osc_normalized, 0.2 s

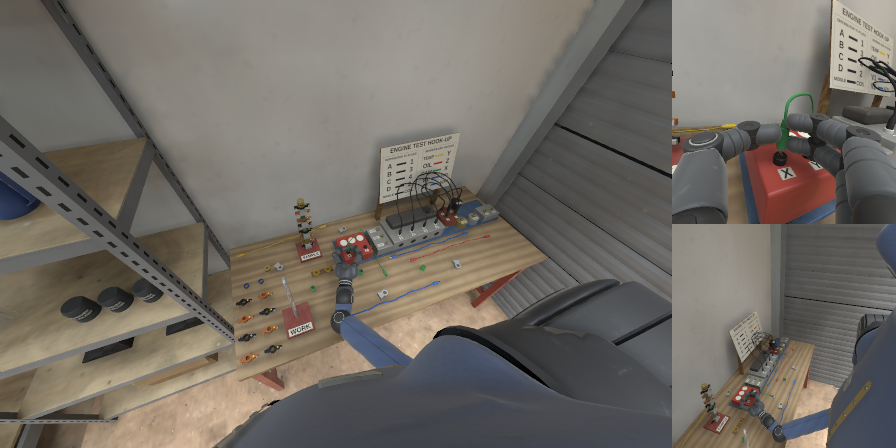R 717 -298 104, 91 -42 5, -42 -90 8, 4, tips 0 -14 157, 15 11 159, -15 13 160. Base. Camera 124 -29 1012, 62 -21 -75, -33 -94 0

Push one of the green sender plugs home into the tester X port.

[-0.005, 0.002, -0.008, 0.000, 0.000, 0.000, 1.00, 0.000, 0.009, 0.002, 0.000, 0.000, 0.000, 0.000, -0.008, 0.003, 0.000, 0.000, 0.000]
